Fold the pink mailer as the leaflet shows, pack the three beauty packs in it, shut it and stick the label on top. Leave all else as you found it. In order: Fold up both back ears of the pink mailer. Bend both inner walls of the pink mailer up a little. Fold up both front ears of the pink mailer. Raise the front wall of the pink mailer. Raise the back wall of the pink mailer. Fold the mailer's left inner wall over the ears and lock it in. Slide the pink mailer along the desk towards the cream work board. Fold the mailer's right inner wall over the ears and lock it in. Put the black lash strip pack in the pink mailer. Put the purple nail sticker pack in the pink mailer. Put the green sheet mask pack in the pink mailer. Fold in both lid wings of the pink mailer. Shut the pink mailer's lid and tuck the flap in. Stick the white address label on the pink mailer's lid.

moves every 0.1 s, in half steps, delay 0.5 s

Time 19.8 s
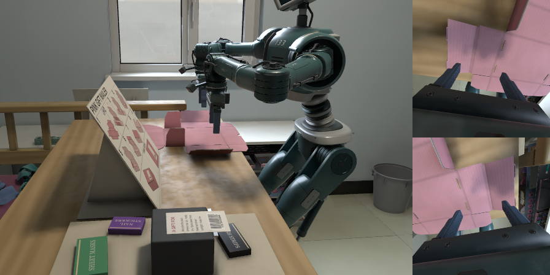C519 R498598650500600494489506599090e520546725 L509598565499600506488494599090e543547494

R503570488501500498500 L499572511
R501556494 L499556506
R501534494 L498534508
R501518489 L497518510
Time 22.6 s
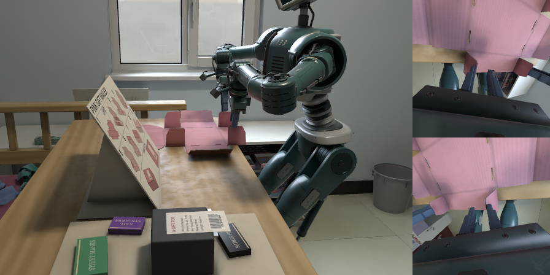C519 R520600633504592461489539592025e525553728 L527600586495592538490461592026e547554493

R500524487 L497522514
R500518491 L498518508
R500510496 L500510504
hold
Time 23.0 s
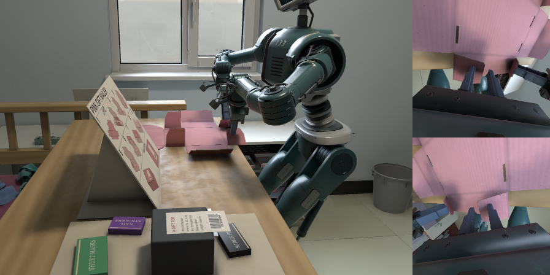C519 R521608625506587451490549586028e525559727 L526608594495587549490451586028e547561494

L500502500
hold
hold
hold
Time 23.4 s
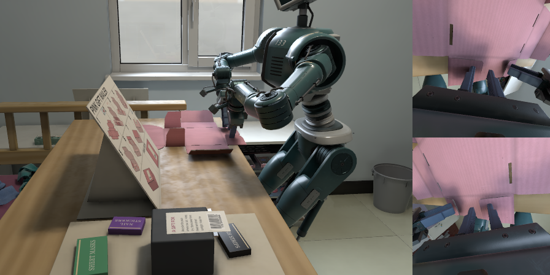C519 R521612622506587450490550586028e524563724 L526612597494587550490450586028e546564496

R494456499e490472502 L501456494e495470493
R484416501503500499512 L502416487498502499506
R459420507514500503500 L504418491494510504500
R436446513527500504531 L506444496489520508518
R413476520538500503500 L505468503482534514500
R401500525547500505530 L506486505479546516515
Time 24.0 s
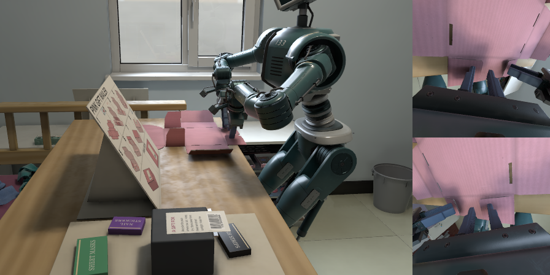C519 R521613622506587450490550586028e524563724 L526613597494586550490450586028e546565497

R399518529547500508500 L507498508475550519500
R407532526543500508515 L507504508475550519515
R436552518530502506500e475496455 L506506510474552521500
R465568508516502503500 L505510509474552521512
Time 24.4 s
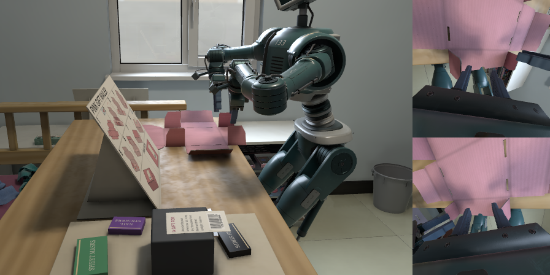C519 R513597624504591460490540591047e517553720 L526597595495588547498453588043e542555496

R483574503 L503512508474550521500e459476549
R493570501 L503514508475550519506e462474555
R497552501 L501520507475550519500
R500532500 L501524507475550519504
